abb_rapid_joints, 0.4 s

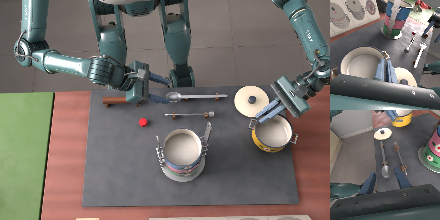R joints 31 25 -45 113 -116 68 -25, 401 36 67, 11 77 -63, 99 -14 -1, 52. L joints 28 46 -14 79 -80 79 -69, 528 294 70, 29 -78 -56, -94 -34 0, 7. Torso joints 403. Base. Camera 841 1 1004, -38 3 -93, 15 99 -3
T_ROB_R: MoveAbsJ [30.8,24.9,-44.5,113.5,-115.5,68.2,-25.4], vmax, fine, tool0;
T_ROB_R: g_MoveTo 52.0;
T_ROB_L: MoveAbsJ [28.5,45.9,-13.9,78.7,-80.4,78.8,-69.1], vmax, fine, tool0;
T_ROB_L: g_MoveTo 6.9;
Set_torso [402.9];
Set_base [0.0,0.0,0.0];

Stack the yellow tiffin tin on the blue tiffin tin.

T_ROB_L: MoveAbsJ [33.2,48.0,-14.0,93.1,-85.1,75.4,-47.6], vmax, fine, tool0;
T_ROB_L: g_MoveTo 0.0;
Set_base [0.1,0.1,0.0];
